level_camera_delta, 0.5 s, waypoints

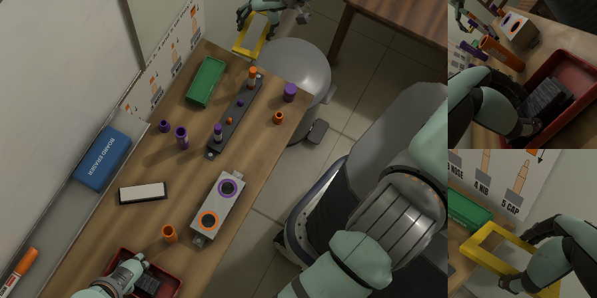R 74 1174 658, -16 93 -34, -92 -2 38, 54, tips 12 10 104, 17 77 107, 3 76 105. L -179 1207 113, -1 100 2, -50 1 -86, 26, tips 13 -20 104, 18 -59 105, 3 -59 105. Base. Camera 1234, 0 95 31, 100 0 0

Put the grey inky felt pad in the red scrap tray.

R500500500500500500485t501519497i500492501m501489499 L501506500500500500506t500503500i500498500m500497500 B500500500
